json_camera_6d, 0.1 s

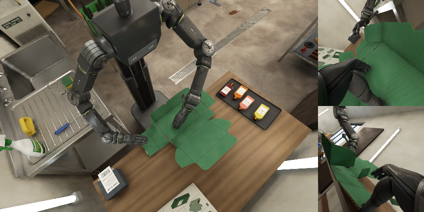R -103 207 917, 78 33 53, 61 -27 -74, 81, tips 9 -14 102, 18 88 105, 4 90 105, -11 90 102, -23 88 85. L 131 98 975, 12 46 88, 72 -64 25, 81, tips 13 7 103, 18 -89 104, 3 -89 105, -11 -90 102, -24 -88 86. Base. Camera 945, -10 -42 -90
{"right": {"position": [-0.103, 0.207, 0.917], "rotation": [0.107, -0.904, 0.415, 0.614, -0.268, -0.742], "gripper": 0.081, "thumb": [0.009, -0.014, 0.102], "index": [0.018, 0.088, 0.105], "middle": [0.004, 0.090, 0.105], "ring": [-0.011, 0.090, 0.102], "little": [-0.023, 0.088, 0.085]}, "left": {"position": [0.131, 0.098, 0.975], "rotation": [-0.680, -0.608, 0.410, 0.724, -0.645, 0.245], "gripper": 0.081, "thumb": [0.013, 0.007, 0.103], "index": [0.018, -0.089, 0.104], "middle": [0.003, -0.089, 0.105], "ring": [-0.011, -0.090, 0.102], "little": [-0.024, -0.088, 0.086]}, "base": [0.000, 0.000, 0.000]}

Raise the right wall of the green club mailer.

{"right": {"position": [-0.098, 0.184, 0.882], "rotation": [0.107, -0.905, 0.413, 0.612, -0.267, -0.744], "gripper": 0.081, "thumb": [0.013, -0.010, 0.103], "index": [0.018, 0.089, 0.104], "middle": [0.003, 0.090, 0.105], "ring": [-0.011, 0.090, 0.102], "little": [-0.024, 0.089, 0.085]}, "left": {"position": [0.132, 0.102, 0.987], "rotation": [-0.682, -0.613, 0.400, 0.718, -0.664, 0.207], "gripper": 0.081, "thumb": [0.014, 0.006, 0.103], "index": [0.017, -0.089, 0.104], "middle": [0.001, -0.095, 0.106], "ring": [-0.011, -0.090, 0.102], "little": [-0.024, -0.088, 0.086]}, "base": [0.000, 0.000, 0.000]}
